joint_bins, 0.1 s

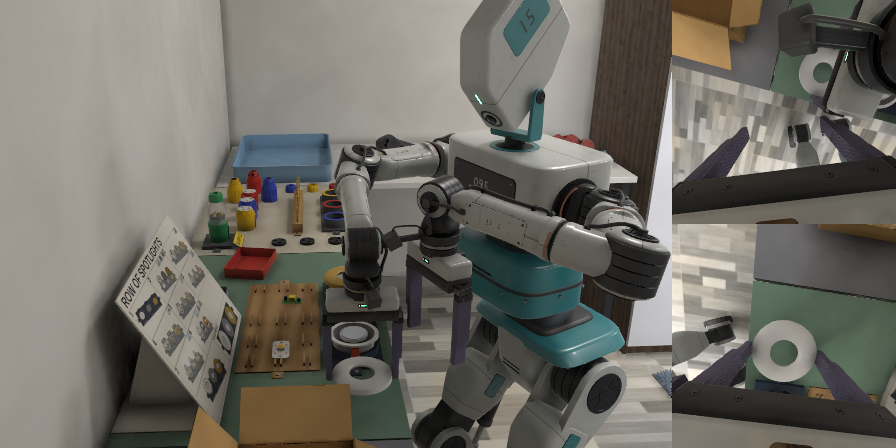R joints 98 -11 -106 60 -74 79 1, 475 101 63, 0 -1 -100, 92 -39 0, 113. L joints 103 52 -88 118 103 -97 66, 388 209 169, 0 0 -100, 0 -100 0, 128. Torso joints 296. Base. Camera 980 1077 778, -39 -85 -36, -90 43 -1

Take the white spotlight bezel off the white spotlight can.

125 126 121 127 129 120 128 206 127 128 128 129 127 129 128 255 130 128 128 128
